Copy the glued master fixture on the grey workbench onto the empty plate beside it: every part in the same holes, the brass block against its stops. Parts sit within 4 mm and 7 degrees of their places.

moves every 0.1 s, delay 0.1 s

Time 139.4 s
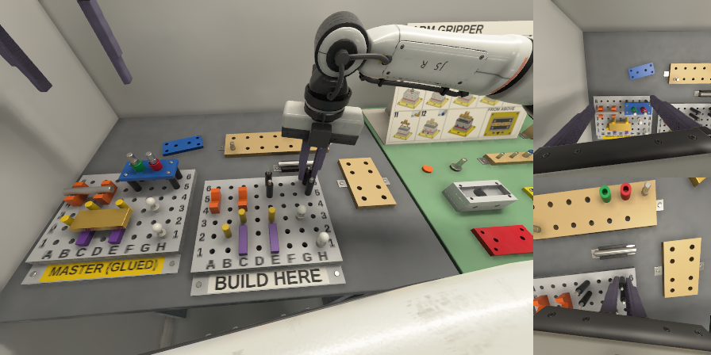C552 R522589321500600500598500481015e595528305 L415544340500600500598500521128e404493267 E488551

R500495500 L509518508500509500460
R500488500e501492499 L511523510500513500460
R500477500e499486499 L512526511500516500469
R502468500 L513527512500518500500
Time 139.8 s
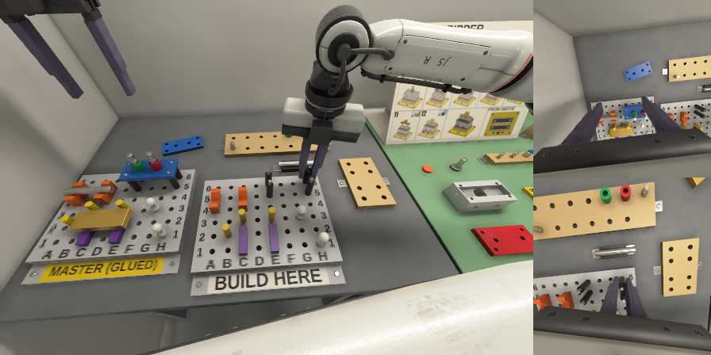C552 R522587321500600500598500481015e595526305 L419551343500600500600500507082e405497270 E488551

R510463498 L513526512500518500500
R521463496 L511525510500518500500
R532467494 L510523510501518500500e506510508
R540472493 L510521510501519500500e508509508
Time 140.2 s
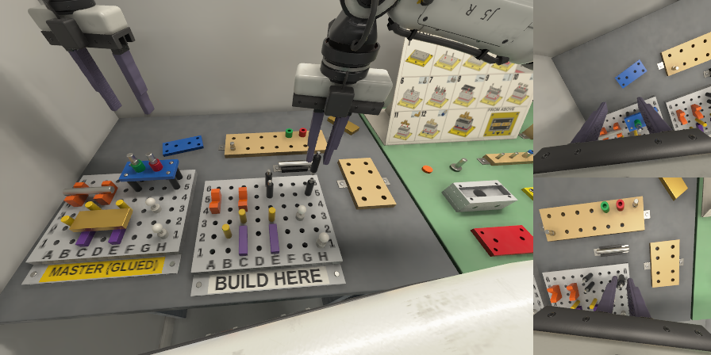C552 R527572320500600500598500481023e598520302 L424563348500600499598500480070e408503275 E488551

R545477493 L510521509500519500500e508511508
R546481492 L510521509500518500500
R547485492 L509520509500518500500
R546488492 L509519508500518500500
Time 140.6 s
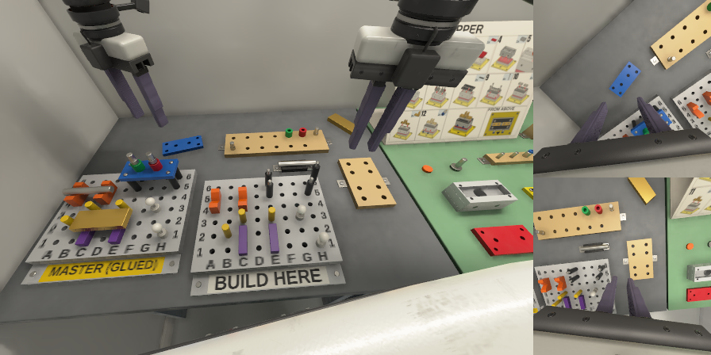C552 R546561317500600501598501481023e612519291 L428572352500600500588500453070e412508279 E488551

R542492493 L508518508501518500500
R537494494 L508518507501519500500
R530497495e515502478 L507518507500518500500
R523499496e512500481 L507517507500518500500
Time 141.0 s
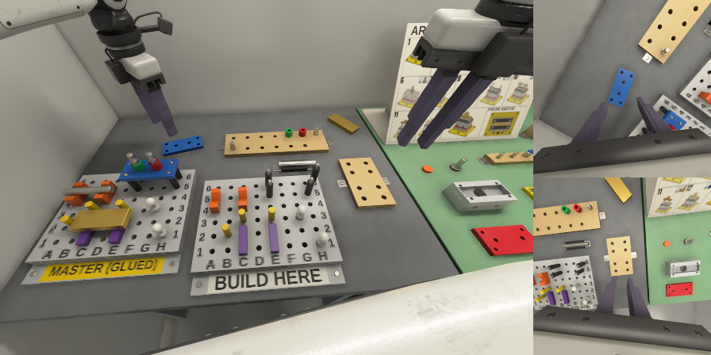C552 R564557314500600500598501481023e622523279 L432580355500600500571500430070e415514282 E488551

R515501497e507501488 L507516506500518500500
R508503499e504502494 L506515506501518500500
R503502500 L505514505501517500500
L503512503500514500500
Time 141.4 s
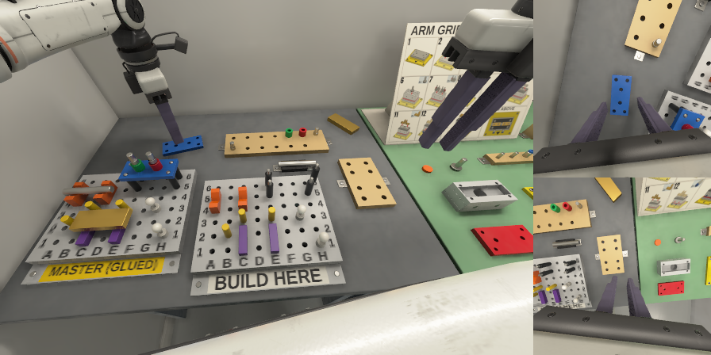C552 R571557312500600500598500481023e626523273 L435588358500600500549500413070e419519285 E488551

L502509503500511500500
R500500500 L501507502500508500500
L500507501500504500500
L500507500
